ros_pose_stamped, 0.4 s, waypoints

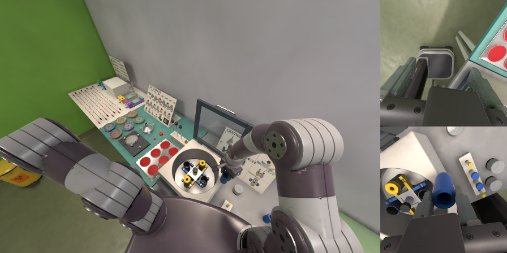R 327 -91 1079, 0 -1 -100, -69 -72 1, 40. L 101 485 1067, 0 1 -100, 98 -18 0, 94. Base. Camera 17 23 1734, 66 18 -73, 26 -97 0
right_pose: {position: {x: 0.3271, y: -0.0910, z: 1.0788}, orientation: {x: 0.928, y: -0.372, z: 0.001, w: 0.007}}
right_gripper: {position: 0.0397}
left_pose: {position: {x: 0.1012, y: 0.4850, z: 1.0668}, orientation: {x: -0.767, y: -0.641, z: -0.003, w: 0.004}}
left_gripper: {position: 0.0940}
base: {forward: 0.0000, left: 0.0000, turn_left: 0.000}

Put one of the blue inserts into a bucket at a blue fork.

right_pose: {position: {x: 0.3295, y: -0.0012, z: 1.0526}, orientation: {x: 0.930, y: -0.369, z: -0.002, w: 0.003}}
right_gripper: {position: 0.0348}
left_pose: {position: {x: 0.1013, y: 0.4851, z: 1.0667}, orientation: {x: -0.767, y: -0.641, z: -0.004, w: 0.004}}
base: {forward: -0.0002, left: 0.0000, turn_left: 0.000}
